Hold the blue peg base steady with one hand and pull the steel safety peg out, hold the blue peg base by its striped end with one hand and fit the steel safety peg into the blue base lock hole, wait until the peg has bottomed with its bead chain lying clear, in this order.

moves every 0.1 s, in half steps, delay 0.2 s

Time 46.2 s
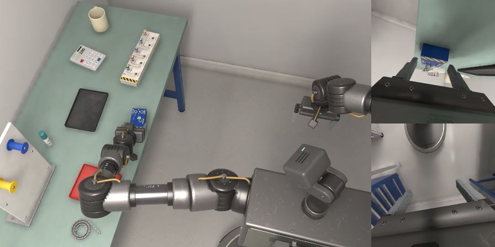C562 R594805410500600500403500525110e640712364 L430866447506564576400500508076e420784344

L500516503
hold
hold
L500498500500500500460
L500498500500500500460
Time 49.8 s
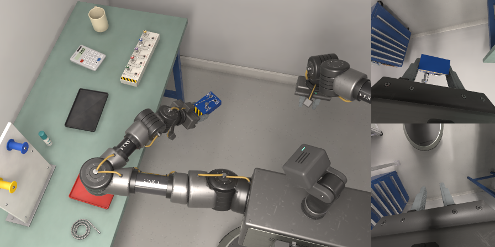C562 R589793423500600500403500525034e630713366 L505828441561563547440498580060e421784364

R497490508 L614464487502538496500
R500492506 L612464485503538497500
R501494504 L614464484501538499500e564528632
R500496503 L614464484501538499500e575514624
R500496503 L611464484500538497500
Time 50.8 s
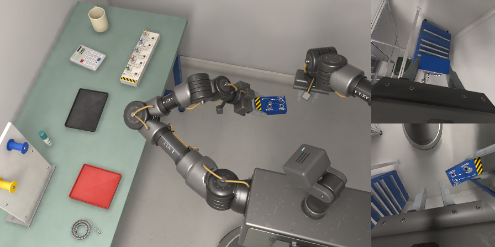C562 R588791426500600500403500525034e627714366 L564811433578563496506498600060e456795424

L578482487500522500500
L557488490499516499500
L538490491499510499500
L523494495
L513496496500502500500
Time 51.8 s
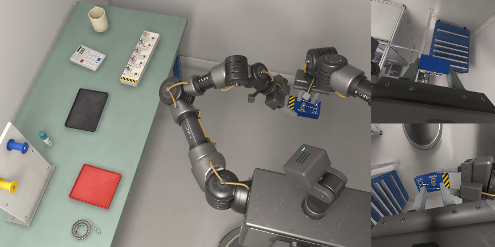C562 R588791426500600500403500525034e627714366 L585808430574564481525499597060e479792437

hold
hold
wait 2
R500498497 L501494499
hold
hold
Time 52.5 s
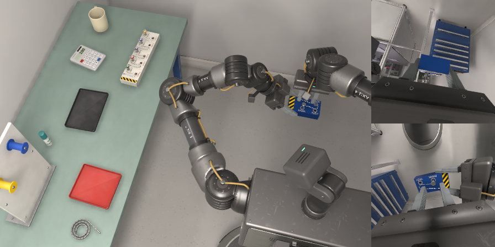C562 R588790426500600500403500525034e627714366 L585808430574564481525500597060e479792437

hold
R500512497501500501490
R500526497
R501534499
R500532500
R499528499
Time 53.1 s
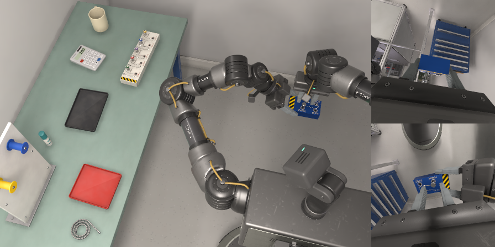C562 R588794425500600500403500525024e629714367 L585808430574564481525500597060e479792437

R499522499
R500512497
hold
hold
R500500500500502500476
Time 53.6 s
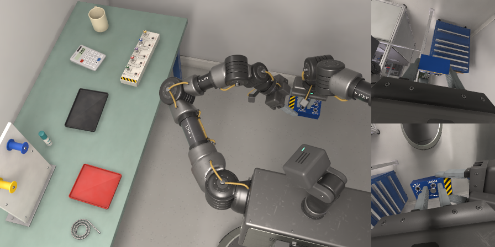C562 R588800426500600500403500525024e629716369 L585808430574564481525500597060e479792437

hold
R499500499500500500500
hold
hold
hold
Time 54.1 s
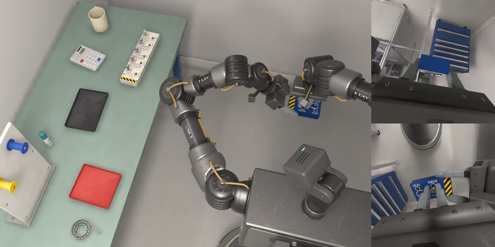C562 R588800426500600500403500526013e629716369 L585808430574564480525500597060e479792437

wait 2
R501484499
R501470499
R500460497
R500456497
R500456500
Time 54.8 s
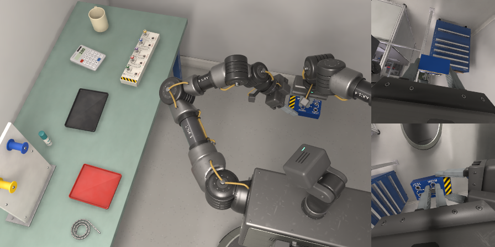C562 R588796426500600500403500526013e629714367 L585808430574564480525500597060e479792437

R503462500
R520476503
R538492508
R553506513
R555514514
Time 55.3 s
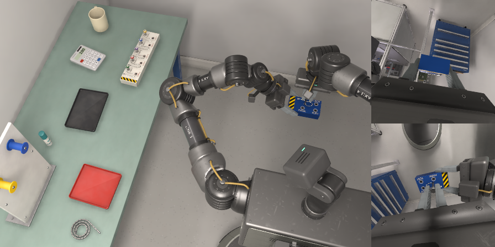C562 R590787426500600500403500526013e629712364 L585808430574564481525500597060e479792437

R541516511
R524516505
R508512500
R501510499
hold
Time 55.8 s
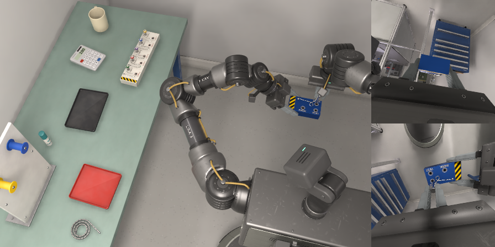C562 R600791429499600500403499526013e634713366 L585808430574564481525500597060e479792437

hold
R501500499
hold
hold
R499500499497500500500
R499502499496500498500
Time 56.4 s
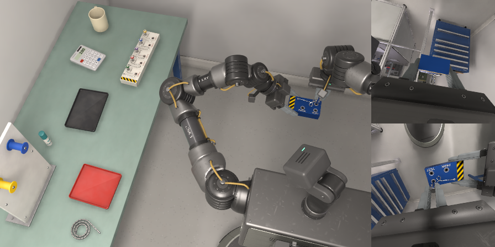C562 R600792429500600500403500526013e635713366 L585808430574564481525500597060e479792437

R499506499
R500510500
R499512499
R501512499
R501510499
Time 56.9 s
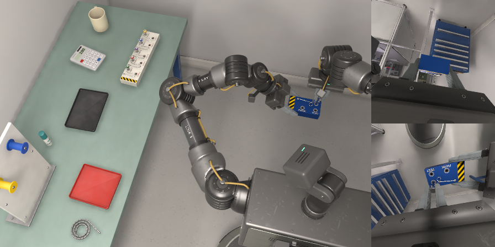C562 R600794429500600498403501526013e634714367 L585808430574564481525500597060e479792437

R500510500
R499508499 L499496499
R499506499
hold
hold
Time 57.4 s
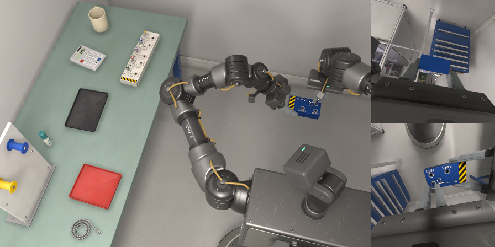C562 R600796429500600498403501526013e634714368 L585808430574564481525500597060e479792437

hold
R501500499500500500511
hold
hold
hold
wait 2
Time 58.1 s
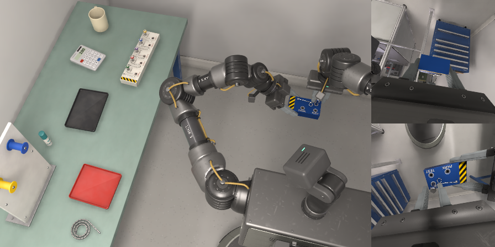C562 R600797429500600498403501526024e634714368 L585808430574564481525500597060e479792437

R501492499501500504540
R506480497504500513540
R513482496508498526540
R520496495511498541540
R524510494514496553536
R524514497515494560500
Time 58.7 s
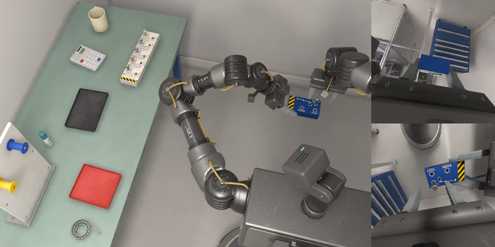C562 R602794429484599503404484524066e650714367 L584808430574564481525500597060e479792437

R517516498515492560500
R510518499512490560500
R501516499511486558500
R497516503509484560500
R493516504507482560500
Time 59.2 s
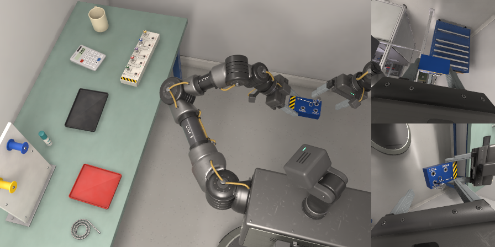C562 R606798428441580510421440514100e690732368 L585808430574564481525500597060e479792437

R487514504504482560500e557598529
R483512502502480558500e526578536
R477510499501476557500e510580546
R477508499500476555500e504600554
R477506499497474555500
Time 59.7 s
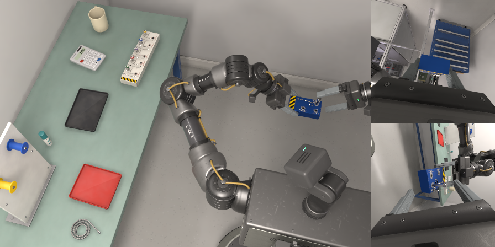C562 R602802429406535498465406500100e703756376 L585808430574564481525500597060e479792437

R484504498497478547490
R489504497496482534500
R492502497498490521467
hold
hold
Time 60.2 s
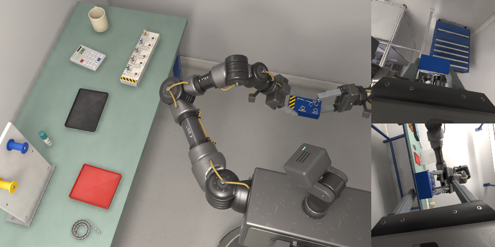C562 R599803429402502482498400500083e702780386 L585808430574564481525500597060e479792437

hold
R499502499500500500485
hold
R497502497
R497504497
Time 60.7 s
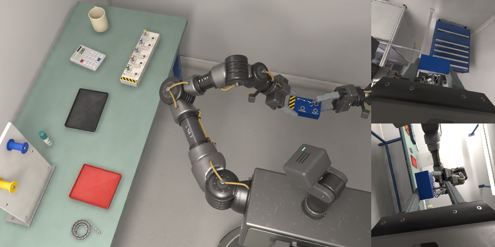C562 R599803429402499482501400500057e702781387 L585808430574564481525500597060e479792437

R499504499
R499504499500498500506
R499502499
hold
hold
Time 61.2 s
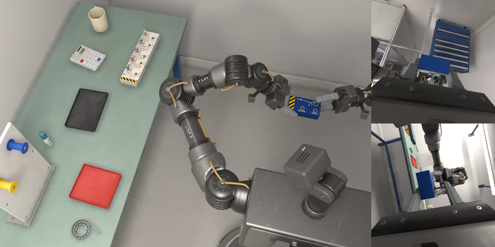C562 R599804429402499481501400500057e702782387 L585808430574565481525500597060e479792437

hold
hold
R499500499500500497513
hold
R499498499500500500500
hold
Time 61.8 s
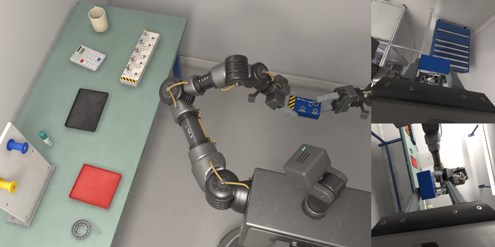C562 R598804429402500481501400500070e702781387 L585808430574564481525500597060e479792437

R513500502500500500510
R535500505
R559500510
R575500512
R572500512 L492498500500498497500
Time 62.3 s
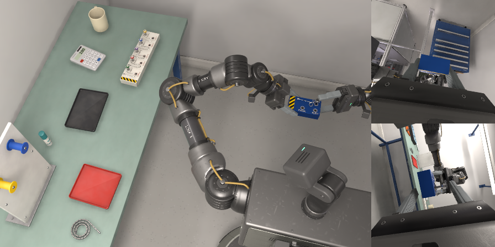C562 R603804430402500481500400500080e705783385 L585808430574564481525500597060e479792437

R552500509 L474500502500494497500
R530498505 L449502507502488496500
R513498502 L423506509502480496500
R503498500 L406512511500474494500
L398518514502470496500
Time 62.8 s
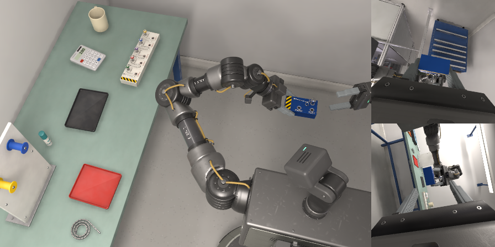C562 R617804432402499481501400500080e709786381 L578809431576564486519499598060e469794432

L393522515500468497500e385508413
L393522512500466497500
L392526514500464497500
L389528513500462500500
L386528513500462500500
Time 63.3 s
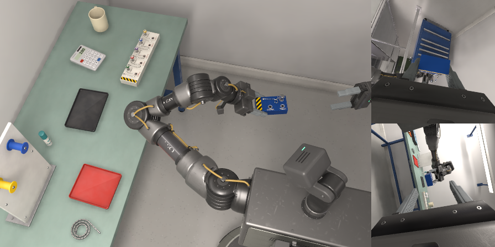C562 R617804432402499481501400500080e709786381 L552815435578562509491498600060e441797409

L389528513500462500500
L388528515500462500500
L388528512500462500500
L385528512501462499500e466452367
L385528512501462499500e481454381
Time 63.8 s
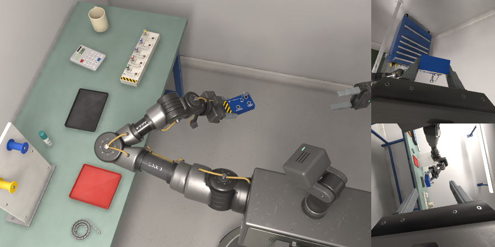C562 R617804432402499481501400500080e709786381 L523823439570563534458498591060e423788376

L384528513501460499500e491460394
L384530513500460500500
L386528513501462499500
L384530510501462499500
L384530510500462500500
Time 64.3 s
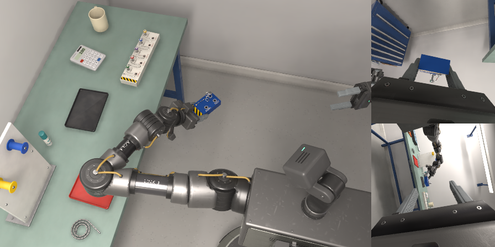C562 R617804432402499481501400500080e709786381 L493831443555562556429498571060e420779350

L384530510500460500500
L385534509500462500500
L385536509499462499500e502506473
L385538509499464499500
L388540509499464499500
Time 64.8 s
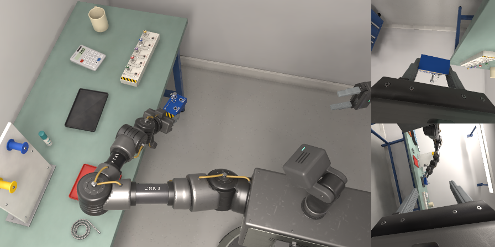C562 R617804432402499481501400500080e709786381 L463840445533563571410499543060e421776339

L392544508499466499500
L399548507499466499500
L421554506500474500500
L450562503500484500500
L479566501501492499500
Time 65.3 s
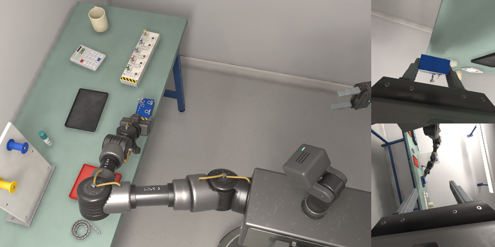C562 R617804432402500481500400500080e709786381 L435853448511565576401501513060e421779340

L497562500
L503550500
L504532499
L501520499501500501500
L504510499
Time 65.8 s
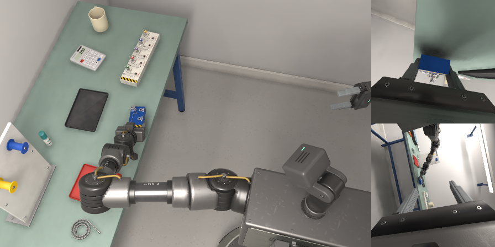C562 R617804432402500481500400500080e709786381 L430869448507565576400501508060e419784346

L503508500501500501516
hold
hold
hold
L499490496500500500510
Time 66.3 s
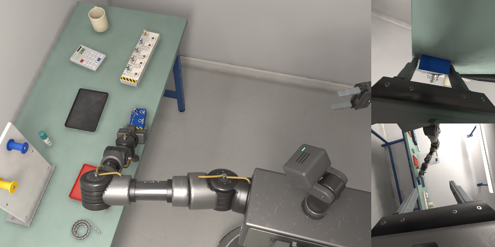C562 R617804432402499481501400500080e709786381 L430871448506564576400500508076e419785348

L499474490e501494472
L502450484e504484461
L505428479
L514416474
L525416474
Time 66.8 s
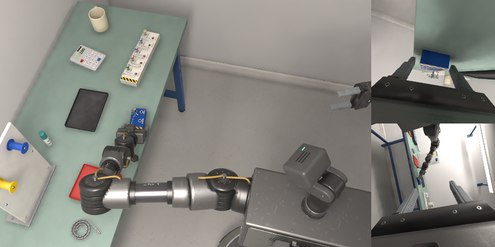C562 R617804432402500481501400500080e709786381 L430864446506564577400500508086e420781341

L529430478
L522450485
L513472493
L504488499
hold
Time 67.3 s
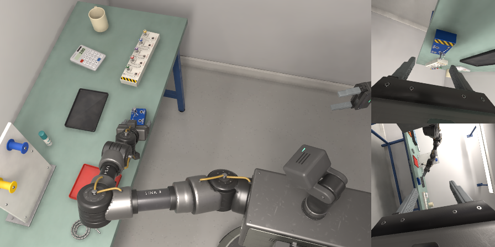C562 R617804432402499481501400500080e709786381 L436847441506564576400500508086e423774332

hold
hold
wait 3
L500502500
hold
L500500500
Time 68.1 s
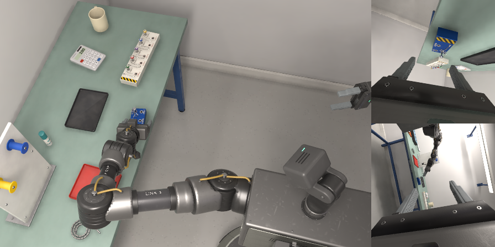C562 R617804432402499481501400500080e709786381 L436847441506564576400500508086e423773332

hold
hold
hold
hold
hold
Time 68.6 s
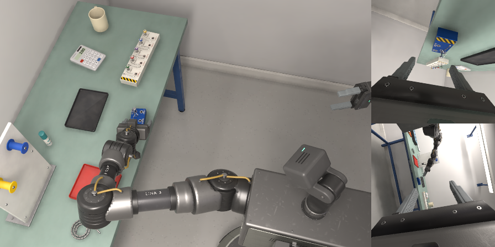C562 R617804432402499481501400500080e709786381 L436846441506564576400500508086e423774332

hold
hold
hold
hold
hold
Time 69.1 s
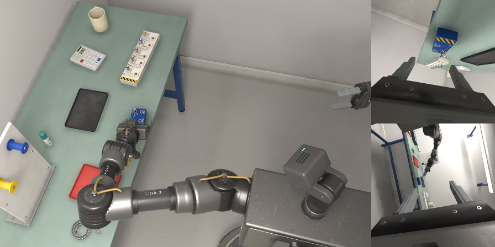C562 R617804432402499481501400500080e709786381 L436846441506564576400500508086e423774332

hold
hold
hold
hold
hold
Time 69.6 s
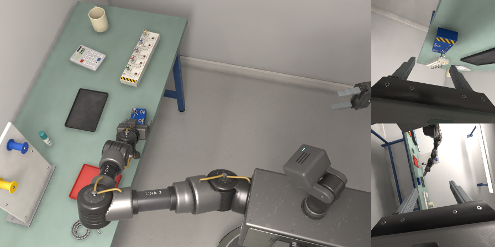C562 R617804432402499481501400500080e709786381 L436846441506564576400500508086e423774332

done
